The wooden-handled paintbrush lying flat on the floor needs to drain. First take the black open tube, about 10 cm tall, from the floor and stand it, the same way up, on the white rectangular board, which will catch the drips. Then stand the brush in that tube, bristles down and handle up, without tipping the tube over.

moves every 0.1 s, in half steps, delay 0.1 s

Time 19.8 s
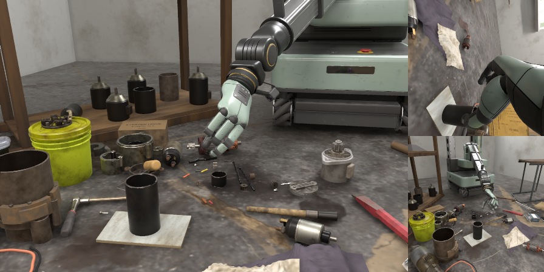C520 R503567420440579490509495401040t516506621i516579610m506544574r490540566e541519472

R566520517499518458500t500507491i500500499
R564528516502518460500t499506501i501492497m500500499r500501498
R559538515502518460500t499499501i500499499m500500499r500501500
R552544513501518458500t500502496i500499500m500500501
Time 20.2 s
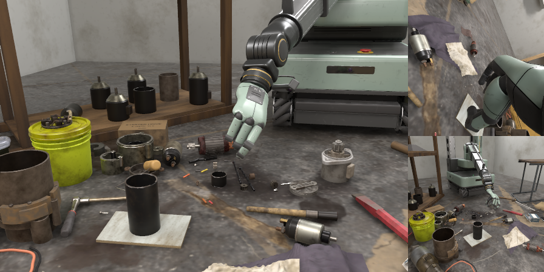C520 R516572424461592496496494400028t515516612i516575607m506544574r490540565e546517473

R543554511499520458500t501506497i501494499m500500499r500500499
R537562509499520458500t500498499i500501500m500500501r500499500
R528576508500518460500t501499498
R521584506499516465500i499504501m500500501r500500501
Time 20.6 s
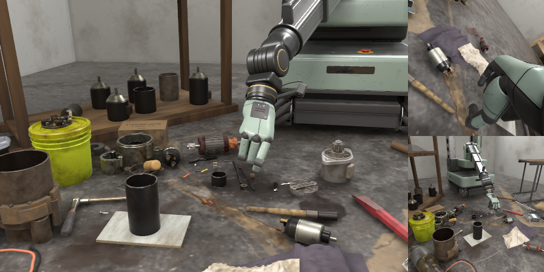C520 R525583426486599500483497402027t516517609i517574607m506543574r490540566e546523474

R512586505501510477500t500501498
R507580502
R503552501
R500524500499500498500
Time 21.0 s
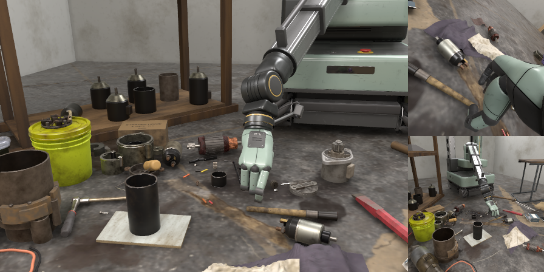C520 R528598427500600500477500403028t516517606i516576608m506544575r490540566e543535473

R500504500
hold
hold
R500522500t500502500i500498500
R500544500t501505500i501495500
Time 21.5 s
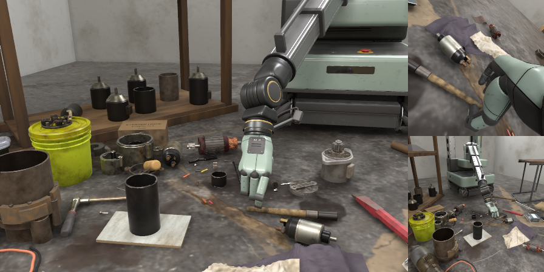C520 R528600426501600500477500403028t516517606i516576608m506544575r490540566e543538473

R500550500i501495500
R500536500i501495500
R500520500t500502500i500495500
Ri500495500
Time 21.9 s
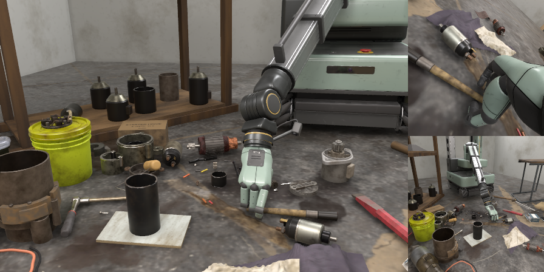C520 R528607426500600500477500403020t517522606i517571608m506544575r490540566e543545473

Rt500502500i500495500
Rt501503500
Rt501504500i501495501
R501504502t501504500
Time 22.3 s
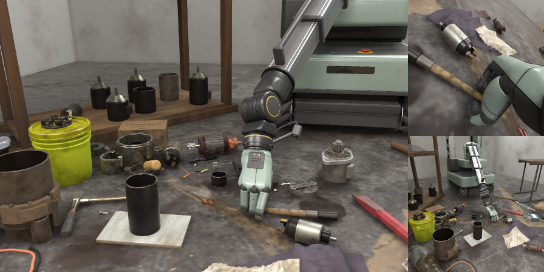C520 R528608426500600500477500403016t517524606i517567607m506544575r490540566e543546473

Rt500504500i500496501
Rt500504500i500495500
hold
Rt500503500i500495500
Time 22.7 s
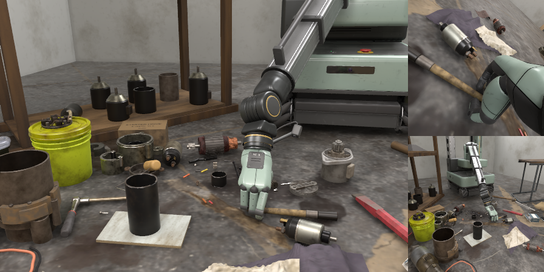C520 R528608426500600500476500403009t517529606i518563608m506543575r490540566e543546473

Rt500503500i500495500
Rt500503500
Rt500503500i500495500
R501504502t500503500
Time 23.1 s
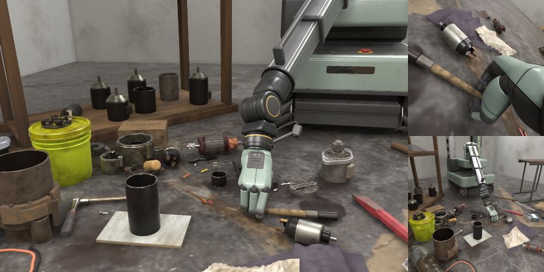C520 R528608426500600500476500403004t517532606i518559607m506543575r490540566e543546473

R501498502t500501500i500500501
R501488502t500501499i500498499m500500499r500500499
R501466502t501503497i501496497m500500497r500500497
R500442500t501505497i501494496
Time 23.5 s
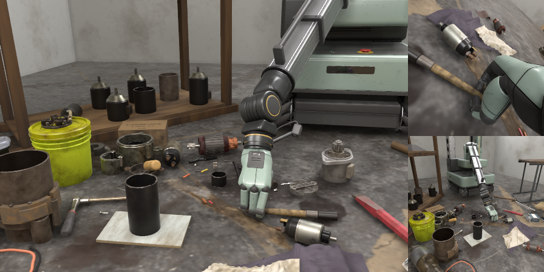C520 R528607426501600500477500403002t517534607i518558608m506543574r490540566e543545473

R500416500m500500497r500500497
R500398500t500505498i501495498m500500497r500500497
R500394500m500500497r500500497
R500402500m500500497r500500497
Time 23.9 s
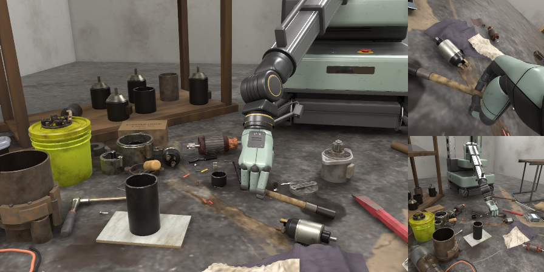C520 R528594427500600500477500403001t518535606i519557607m506544570r490540562e543533473

R500436500t501506498i501495498m500500497r500501497
R500470500
Ri501494498m500500497r500501498
hold
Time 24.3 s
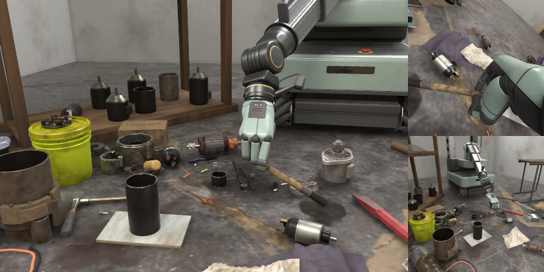C520 R528581427500600500477500403000t517535606i519557607m506544567r490541558e544522474

Rm500500497r500501498
R498494501501500502500
R489468497502500506500
R477436495501500510500m500501499r500501499
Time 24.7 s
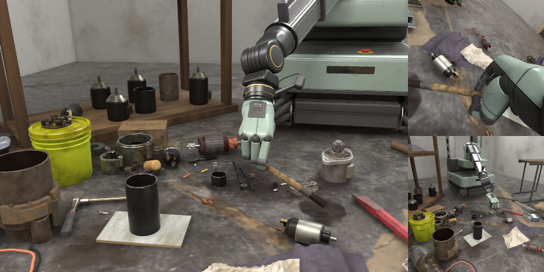C520 R528581427500600500477500403000t517535606i519556608m506544563r490542556e544521474

R466408492503500522500
R457394490504500532500
R452390488506500540500
R446392488507500542500
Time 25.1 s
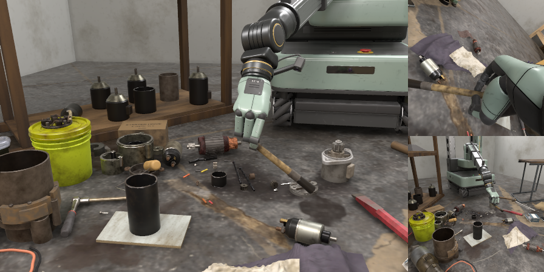C520 R522567425488599502477499403001t517535606i519556608m506545562r490543555e544509472

R441398485507500542500
R432404484507500542500
R423414480507500542500
R412424480507500542500
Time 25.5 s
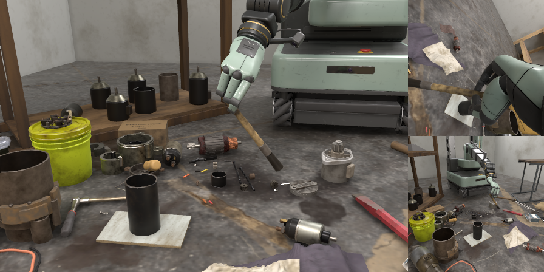C520 R510547423463593506477497403001t517535606i519556608m506545562r490543555e545495469

R403440478507500542500
R395458479507500542500
R390478476507500542500
R385492475505500542500
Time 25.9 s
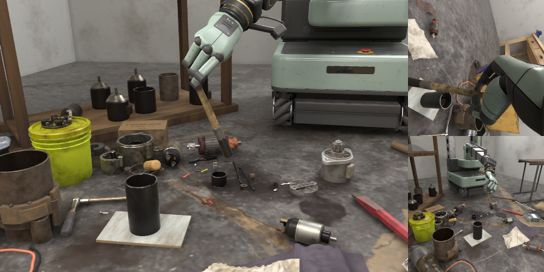C520 R492535419440580510478496402001t518535606i519556608m506545562r490543555e539490463

R383502476505500536500
R386508477505500528500
R406518481503500516500
R429524487501500508500
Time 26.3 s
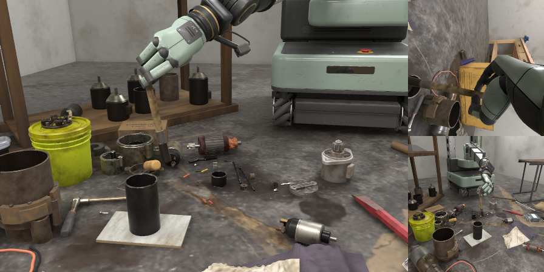C520 R470534415424564512479494402001t518535606i519556608m506545562r490543555e526496457

R460520492
hold
hold
hold
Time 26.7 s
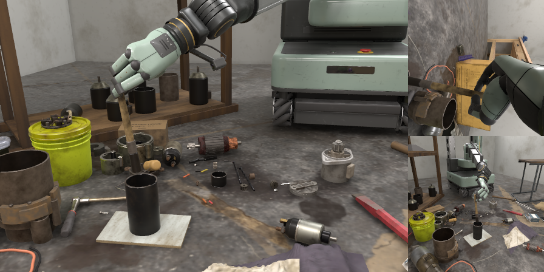C520 R461538413422561512480494402001t518535606i519556608m506545562r490543555e518501454

R501510502501500497500
R501522502500500494500
R501538502499500492500
R500550500499500492500
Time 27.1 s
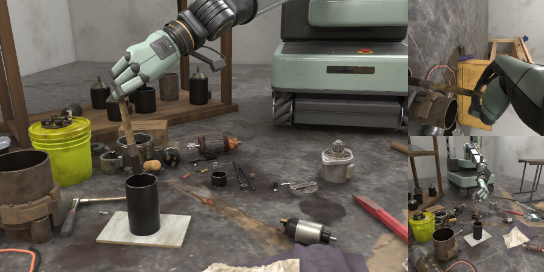C520 R461539413423562513480494402001t518535606i519556608m506545562r490543555e518502454

R500566500
R500576500
R500584500
R500584500
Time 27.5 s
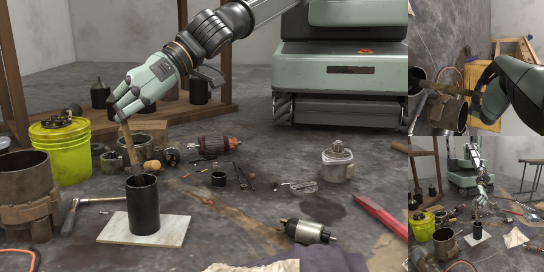C520 R461551413425565513479495402001t518535606i519556608m506545562r490543555e517511454

R500574500
R500562500
R500544500
R500528500
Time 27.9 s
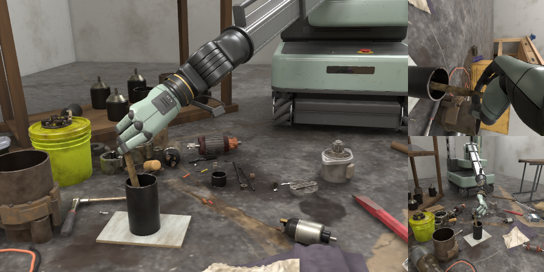C520 R461565413425565513479495402001t518535606i519556608m506545562r490543555e517523454

R500512500
hold
R502502499
Ri501494496
hold
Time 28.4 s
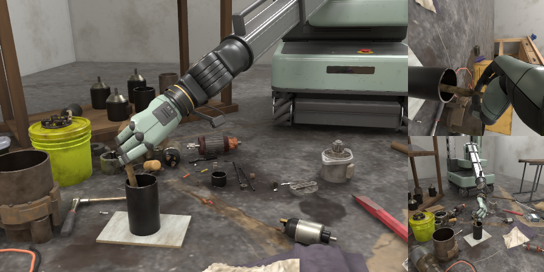C520 R461569413425565512479495402001t517535606i519556608m506545562r490543555e516526454

Rt502504498i501495497
R498502501t500501499i500498499
Rt500499500i500500501
Ri500501500
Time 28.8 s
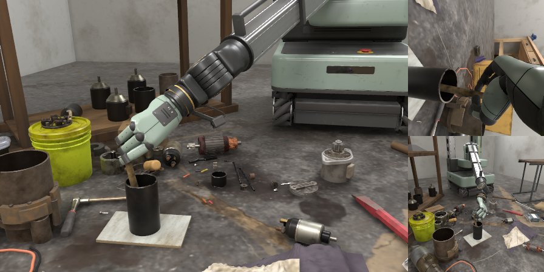C520 R461569413425565512479495402001t517534606i519556608m506545562r490543555e517527454

R498498501t500499500i500501500
Rt500499500i500502500
R500496500t500497500i499505500m500499502r500499502
R512492498t500493501i499508500m500499506r500498506
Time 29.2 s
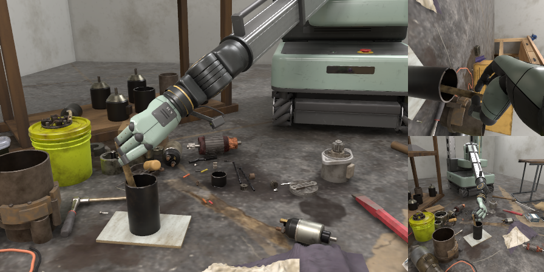C520 R461569413425565512479495402003t517533606i519558608m506545562r490543555e516527454

R528482495t500491502i499510500m500500507r500498508
R546464492t499490501i498510500m500500506r500498506
R558446490t498490501i498510499m500500506r500499504
R566426490t498493500i499507500r500500503
